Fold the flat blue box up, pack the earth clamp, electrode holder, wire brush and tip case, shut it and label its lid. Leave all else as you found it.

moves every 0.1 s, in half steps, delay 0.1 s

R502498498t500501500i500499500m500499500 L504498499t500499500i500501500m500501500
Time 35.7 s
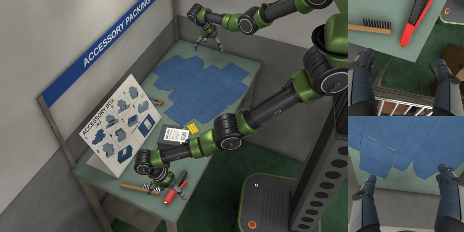C550 R537816639500600500403500524126t500425646i512574647m488574647e581736587 L477833425500600500597500475126t500575645i512426647m488426647e538739431

R482504487501488514500t500509500i500491500m500491500 L502486513507516495500t500491500i500509500m500509500
R451512470502472535500t500512500i500488500m500488500 L498468532515540486500t500488500i500512500m500512500
R428514452505454552500t500511500i500489500m500489500 L494452552524562480500t500489500i500511500m500511500
R419506442507446558500t500510499i500490499m500490499 L495446560526574478500t500489500i500511500m500511500
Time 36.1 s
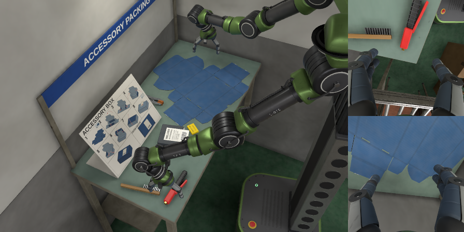C550 R529817635484599499402484511109t500436646i512562647m488562647e585743581 L476829429507600507590497458109t500564646i512438647m488438647e534735433

R423492431509442559500t500511500i500489500m500489500 L497444562528576483500t500489500i500511500m500511500
R433476422512440557500t500511500i500489500m500489500 L499446561527574489500t500489500i500511500m500511500
R451466424511444549500t500512500i500488500m500488500 L501458547520558504500t500497500i500499500m500499500
R470464433511454539500t500511500i500489500m500489500 L505474529513536519500t500492500i500506500m500506500
